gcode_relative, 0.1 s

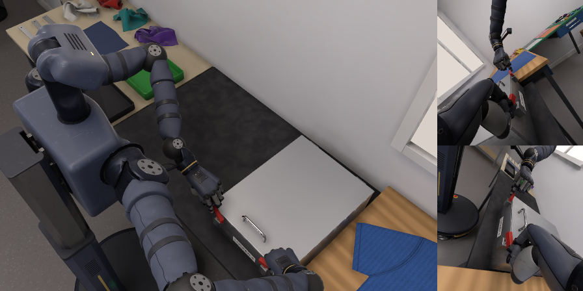R 236 -532 950, 7 1 -100, 33 94 3, 0, tips 21 44 80, 17 47 124, 6 44 74, -10 40 66, -22 39 59. L 246 -266 949, 1 -42 -91, -1 91 -42, 0, tips 21 -44 81, 17 -48 125, 6 -43 74, -10 -40 66, -22 -39 60. Base. Camera -145 -738 2062, 41 45 -79, 73 -68 -1

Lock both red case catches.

T1 G91 G1 X4.1 Y0.0 Z0.1
T2 G91 G1 X4.7 Y-0.6 Z0.0
